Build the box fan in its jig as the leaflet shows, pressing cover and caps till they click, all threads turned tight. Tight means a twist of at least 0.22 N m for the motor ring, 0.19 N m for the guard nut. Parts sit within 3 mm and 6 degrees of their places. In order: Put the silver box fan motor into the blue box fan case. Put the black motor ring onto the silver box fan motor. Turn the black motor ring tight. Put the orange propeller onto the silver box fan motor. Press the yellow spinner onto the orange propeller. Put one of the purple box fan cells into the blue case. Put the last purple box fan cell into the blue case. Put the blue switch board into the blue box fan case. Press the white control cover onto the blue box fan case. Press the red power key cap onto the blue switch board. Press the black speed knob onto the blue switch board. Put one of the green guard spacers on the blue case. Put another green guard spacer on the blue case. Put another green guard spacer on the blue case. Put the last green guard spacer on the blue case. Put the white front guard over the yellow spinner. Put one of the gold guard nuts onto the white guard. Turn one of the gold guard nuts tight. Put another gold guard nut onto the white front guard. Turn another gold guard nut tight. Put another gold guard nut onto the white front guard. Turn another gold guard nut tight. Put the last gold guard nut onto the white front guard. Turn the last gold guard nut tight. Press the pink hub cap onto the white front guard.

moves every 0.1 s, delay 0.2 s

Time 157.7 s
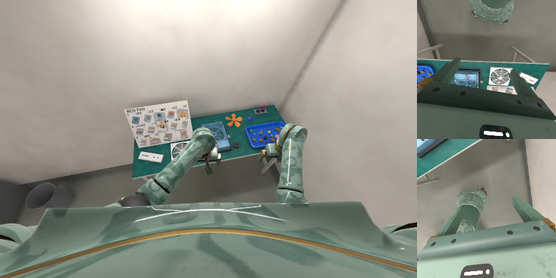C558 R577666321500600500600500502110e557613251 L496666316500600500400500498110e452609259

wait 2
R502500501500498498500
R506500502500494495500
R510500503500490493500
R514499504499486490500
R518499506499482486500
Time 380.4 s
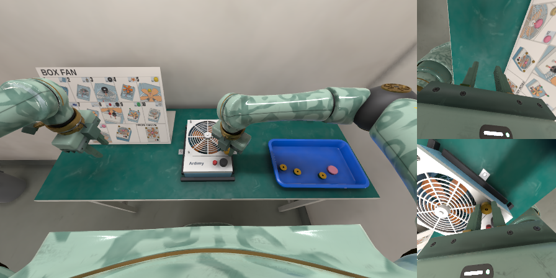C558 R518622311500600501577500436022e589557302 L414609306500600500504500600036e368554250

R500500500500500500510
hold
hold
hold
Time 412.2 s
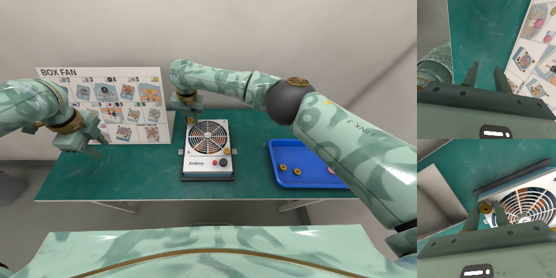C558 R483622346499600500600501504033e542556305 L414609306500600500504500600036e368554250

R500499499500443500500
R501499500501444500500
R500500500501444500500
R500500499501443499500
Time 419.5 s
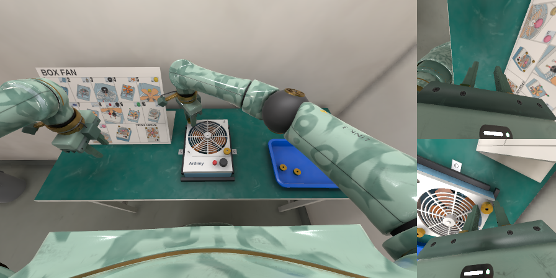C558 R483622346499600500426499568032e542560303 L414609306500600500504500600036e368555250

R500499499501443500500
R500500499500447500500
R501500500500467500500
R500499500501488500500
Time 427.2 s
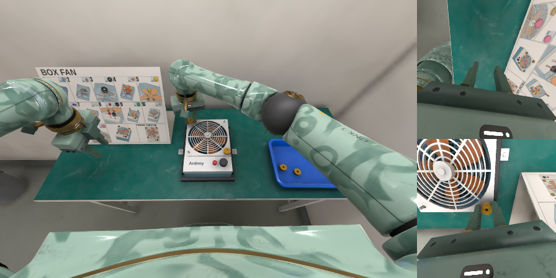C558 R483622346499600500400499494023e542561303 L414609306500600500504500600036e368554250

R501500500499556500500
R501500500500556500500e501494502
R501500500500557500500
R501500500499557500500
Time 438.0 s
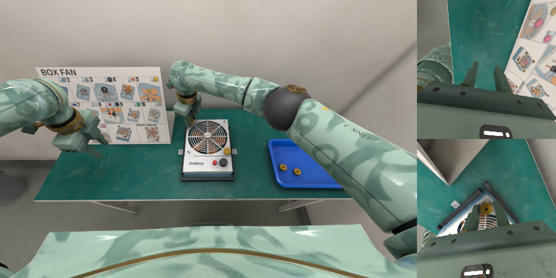C558 R483623346499600500547501588023e542559304 L414609306500600500504500600036e368554250

hold
R500499500500503500500
R500499500500522500500
R500499500500542500500
R500499500499551500500
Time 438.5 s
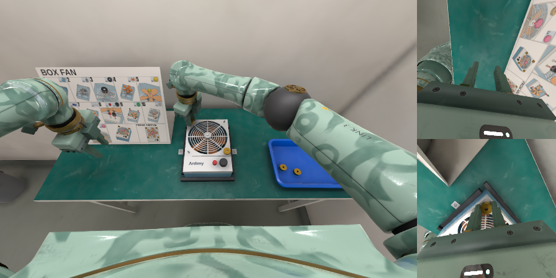C558 R483623346499600500552501585022e542559304 L414609306500600500504500600036e368554250

R500499500499552500500e499493502
R500500500499553500500
R500500500499553500500
R501500500500553500500
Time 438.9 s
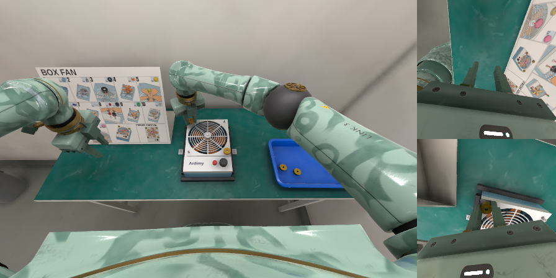C558 R483623346499600500596501527022e542557305 L414609306500600500504500600036e368554250

R501500500500550500500
R501500500500533501500
R501500500500513501500
hold
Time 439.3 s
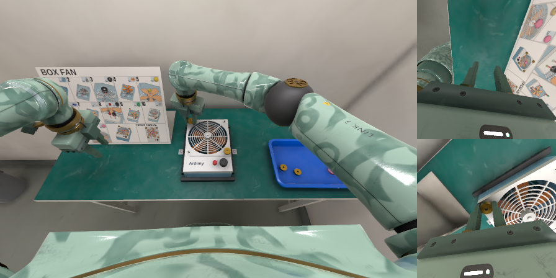C558 R483623346499600500590501457024e542556305 L414609306500600500504500600036e368554250

hold
R501499500500501500515
hold
hold
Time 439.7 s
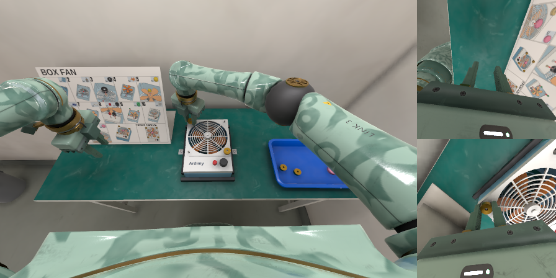C558 R483623346499600500588501452024e542556305 L414609306500600500504500600036e368554250

R500500499
hold
hold
R500499499
R500494499
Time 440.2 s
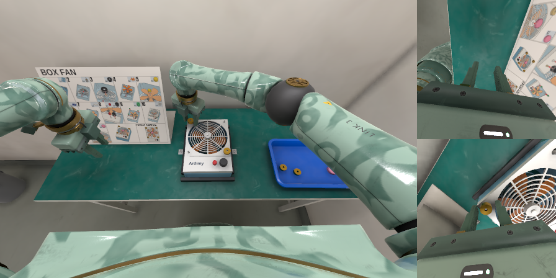C558 R483623346499600500587501451039e542556305 L414609306500600500504500600036e368554250

R501489499500499500500
R506482497500495500500
R513477494500490500500
R530483487500478499500
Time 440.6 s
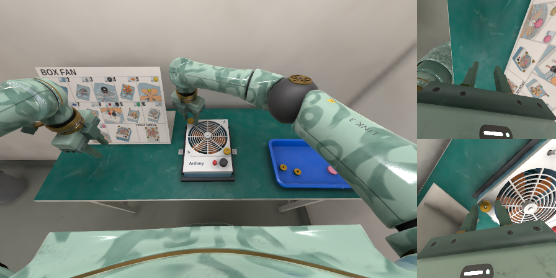C558 R484619345499600500589501454039e545553306 L414609306500600500504500600036e368554250

R545493479500465499500e556498505
R553502475499459500500
R556507474499457500500
R556509473499457499500
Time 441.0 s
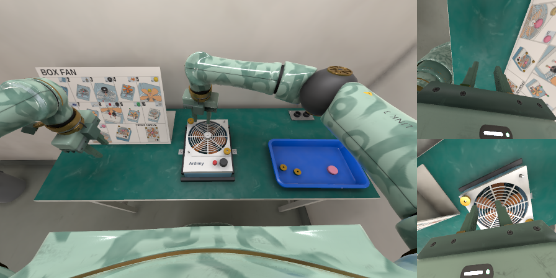C558 R501615337499600501600501498039e567553308 L414609306500600500504500600036e368554250

R557509473499456499500
R556509473499456499500
R556510473499456499500
R556510474500456499500
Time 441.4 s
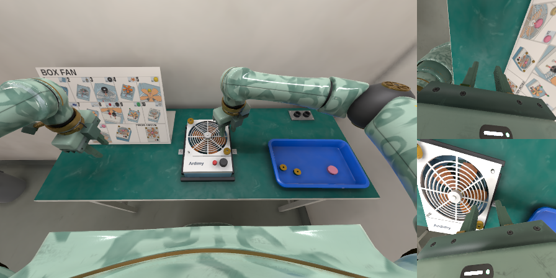C558 R525618326499600500581501559039e593557300 L414609306500600500504500600036e368554250

R557509474500456499500
R557509473499456499500
R556510473499457499500
R556510473500457500500
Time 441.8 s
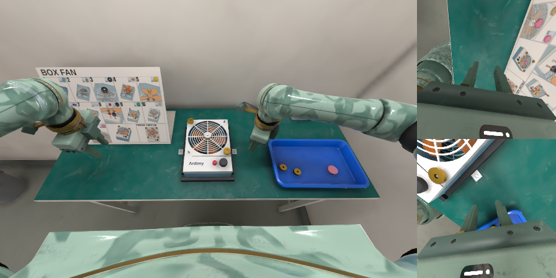C558 R549622315500600500528500596039e614559285 L414609306500600500504500600036e368554250

R556509474500457500500
R554509475500458499500
R549508477500461500500
R539507481500469500500
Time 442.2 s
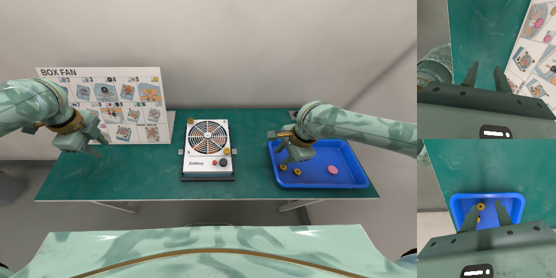C558 R573626304500600500465500594039e631555264 L414609306500600500504500600036e368554250

R528507486500478500500
R516509493500487499500
R506511498
R501507499500499500500
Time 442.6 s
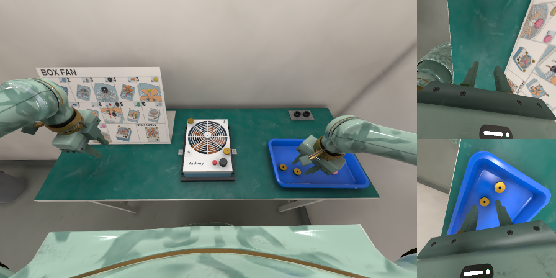C558 R586630298500600500435500576039e636550252 L414609306500600500504500600036e368554251

R500502499
hold
hold
hold
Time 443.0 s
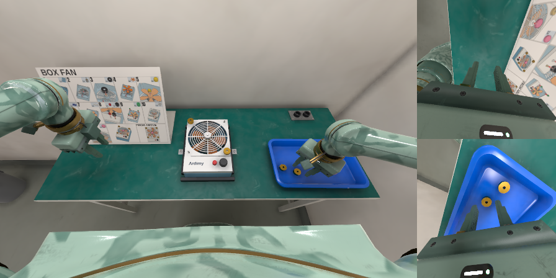C558 R586632298500600500434500575039e636551252 L414609306500600500504500600036e368554250

R500509500
R500518500
R499519499
R500515499
R500508500
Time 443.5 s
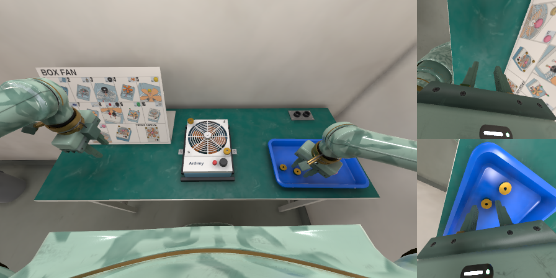C558 R586637298500600500434500575039e635553253 L414609306500600500504500600036e368554250

hold
hold
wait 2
R500500499500500500461
hold
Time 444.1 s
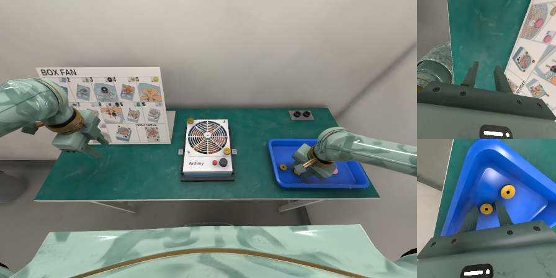C558 R586640298500600500434500575039e635554254 L414609306500600500504500600036e368554250

hold
R500499500
R498491500500498500500
R494478501500495500500
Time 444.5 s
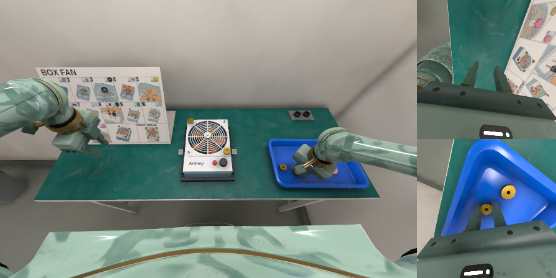C558 R586640298500600500434500575024e635554254 L414609306500600500504500600036e368554250

R481469502500486500500
R463467504500472499500
R450472506500461499500
R443480508500454500500
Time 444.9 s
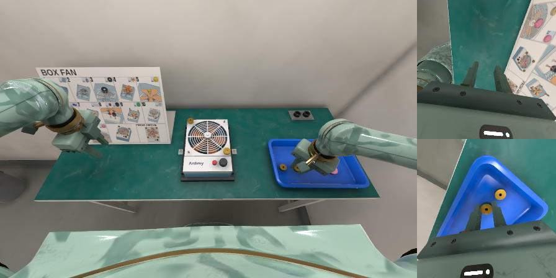C558 R578629299500600500419500558024e633554258 L414609306500600500504500600036e368555251

R439486508499452500500
R439489507500453500500
R439489508500452501500
R440489507500452501500
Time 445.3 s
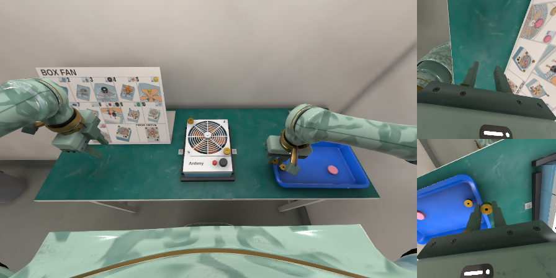C558 R552622302501600500400501491024e619562278 L414609306500600500504500600036e368554250

R439489507500452501500
R439489507501452501500
R439489507501452501500
R439489507501452501500
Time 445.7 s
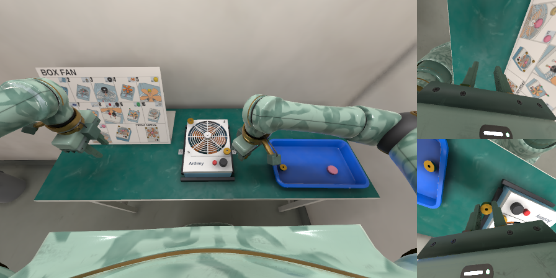C558 R525617305500600500432500426024e597565295 L414609306500600500504500600036e368554250

R439490507500452501500
R439490508500452501500
R444493507500456501500
R452500505501462501500
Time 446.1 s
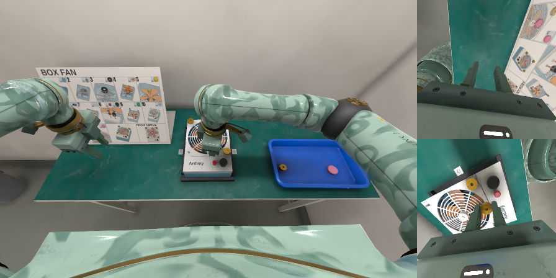C558 R499613309500600500499500400024e570566303 L414609306500600500504500600036e368554250

R465509504501472501500e465517491
R482515503501486501500
R495515501500495501500
R500508500
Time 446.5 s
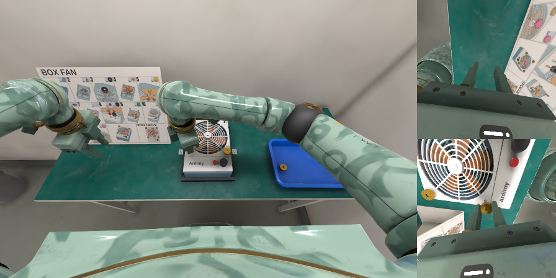C558 R483616311500600500541500409024e554571301 L414609306500600500504500600036e368555250

R501502500
hold
hold
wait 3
R500501500
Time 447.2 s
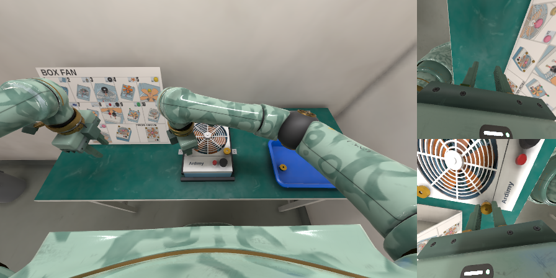C558 R483618311499600500541500409024e554573300 L414609306500600500504500600036e368555250

R500503500500500499500
R500507500
R501509500
R501508500
R500506499
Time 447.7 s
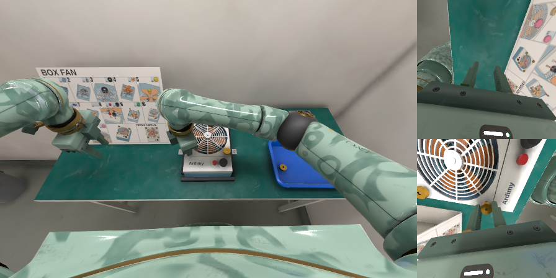C558 R483620311500600500542500409024e554575299 L414609306500600500504500600036e368555250

R499504499
hold
hold
R500502500500525500500
